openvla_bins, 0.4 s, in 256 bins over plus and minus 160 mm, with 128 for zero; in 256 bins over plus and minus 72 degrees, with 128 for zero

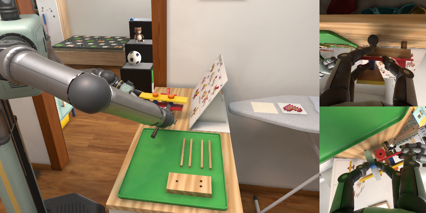R 24 49 1139, 7 3 100, -91 -42 7, 9, tips 0 -15 144, 23 84 143, 0 12 146, -23 78 145. L -76 -21 1274, 83 55 1, 28 -45 85, 48, tips 0 30 145, 23 -10 143, 0 -36 148, -23 -10 143. Base. Camera 659, -1 -88 -47

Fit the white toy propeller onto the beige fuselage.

128 128 129 128 127 127 0 128 128 128 128 128 128 128 128 128 128 128 128 128 128 128 128 128 128 67 128 129 129 128 128 128 128 129 127 128 128 128 128 128 128
